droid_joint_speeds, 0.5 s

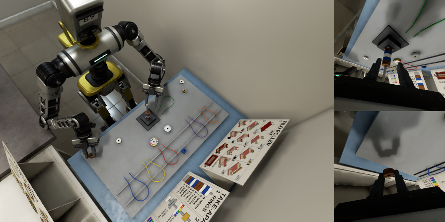R joints -2 33 -4 139 4 -107 54, 371 -341 76, 49 -38 -79, 61 79 0, 27. L joints 25 23 -23 131 51 -99 -6, 390 69 130, 32 -53 -79, 86 51 1, 42. Torso joints 462. Base. Camera 734 -232 984, -26 35 -90, 72 69 6

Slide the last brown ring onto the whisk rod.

[0.48, 0.15, 0.04, -0.09, 0.91, 0.17, -0.77, 1.00, -0.55, 0.34, 0.67, 0.06, -0.08, 0.32, 0.04, 0.62, 0.001, 0.000, 0.000, 0.000]
